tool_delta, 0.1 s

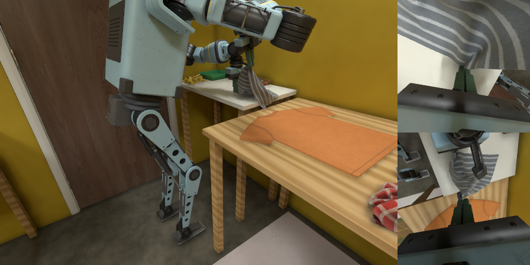R 225 149 965, 21 97 13, 82 -24 52, 2. L 183 302 1100, 1 100 1, -85 1 -53, 2. Base. Camera 1127, -3 44 90, 100 6 0

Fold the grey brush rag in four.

R504506496499500500501 L490499474506500500501 B500500500
